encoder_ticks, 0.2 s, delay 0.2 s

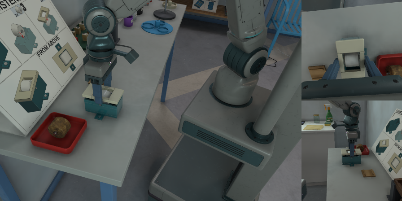R joints -59 23 -11 103 6 55 29, 369 374 67, 0 0 -100, -29 96 0, 59. Torso joints 378. Camera 10 794 515, 33 -68 -65, -86 -50 9
1371,2309,1917,3223,2111,2670,2378,59,378

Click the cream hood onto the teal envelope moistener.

1373,2316,1919,3230,2113,2655,2376,49,378
